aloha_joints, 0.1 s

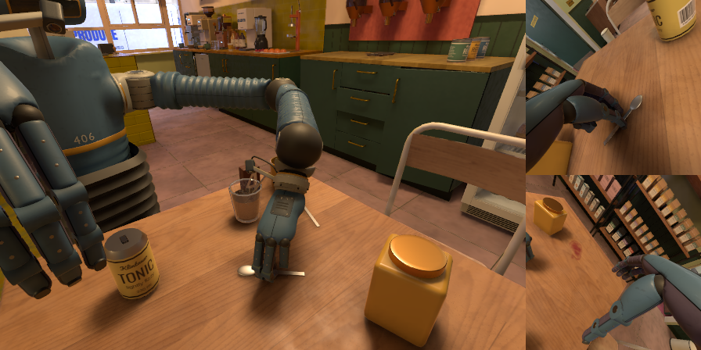R joints 98 41 -58 101 -118 99 -130, 810 -207 1088, 0 0 -100, 100 0 0, 116, tips 15 -27 139, 23 111 142, 6 111 142, -11 111 137. L joints 97 37 -87 91 102 -53 -19, 837 50 830, -1 -7 -100, -36 93 -6, 7, tips 15 -32 144, 23 -59 143, 7 -49 142, -9 -35 60. Torso joints 220. Camera 1069 -223 1225, -58 66 -48, 76 65 -4
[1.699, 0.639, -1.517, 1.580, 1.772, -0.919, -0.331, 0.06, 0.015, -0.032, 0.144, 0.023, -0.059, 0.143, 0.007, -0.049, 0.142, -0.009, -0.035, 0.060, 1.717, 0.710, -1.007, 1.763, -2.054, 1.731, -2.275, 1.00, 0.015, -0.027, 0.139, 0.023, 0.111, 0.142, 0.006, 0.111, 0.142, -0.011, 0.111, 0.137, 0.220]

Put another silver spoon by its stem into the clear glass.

[1.722, 0.640, -1.530, 1.582, 1.788, -0.919, -0.329, 0.00, 0.015, -0.037, 0.143, 0.023, -0.059, 0.142, 0.006, -0.045, 0.139, -0.009, -0.034, 0.061, 1.722, 0.709, -1.006, 1.763, -2.053, 1.733, -2.275, 1.00, 0.015, -0.027, 0.139, 0.023, 0.111, 0.142, 0.006, 0.111, 0.142, -0.011, 0.111, 0.137, 0.218]
